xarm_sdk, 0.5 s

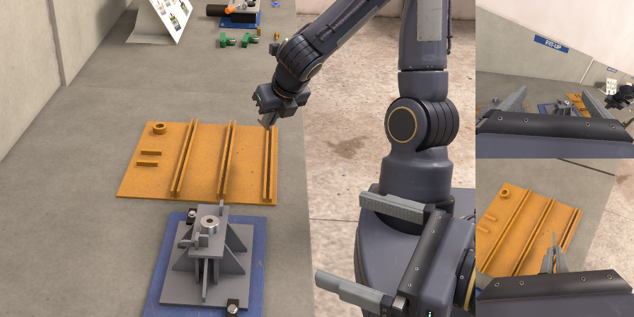R 360 -333 119, 25 -44 -86, -87 -49 -1, 5. L 261 309 323, 88 -47 -7, -44 -86 26, 110. Base. Camera 356 801 736, 5 -84 -54, -100 -7 2
right.set_servo_cartesian([360.0, -333.1, 119.0, -179.5, -30.3, -60.6])
right.set_gripper_position(36)
left.set_servo_cartesian([261.1, 308.9, 323.0, 105.2, -74.3, 47.1])
left.set_gripper_position(850)
base.move(0.0, 0.0, 0.0)

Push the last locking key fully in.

right.set_servo_cartesian([365.3, -220.6, 129.9, -179.6, -30.1, -38.4])
right.set_gripper_position(0)
left.set_servo_cartesian([261.0, 308.9, 323.0, 105.1, -74.3, 47.1])
base.move(0.0, 0.1, 0.0)
